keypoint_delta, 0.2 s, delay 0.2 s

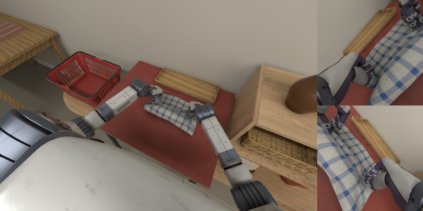R 184 697 411, 0 100 0, 9 0 100, 0, tips 16 43 122, 21 50 126, 5 52 124, -13 47 122, -28 49 109. L -9 697 513, 0 100 0, -68 0 -73, 0, tips 19 -40 122, 21 -52 126, 4 -42 123, -13 -47 122, -27 -86 110. Base. Head 30 56. Camera 729, 0 82 57, 100 0 0

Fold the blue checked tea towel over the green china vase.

R500497507497501468504501533t499479503i500521499m499519501r499521500l499521500 L504497506479500477522500522t496517503i500482500m500474502r500482500l500512500 B500500500 E499500
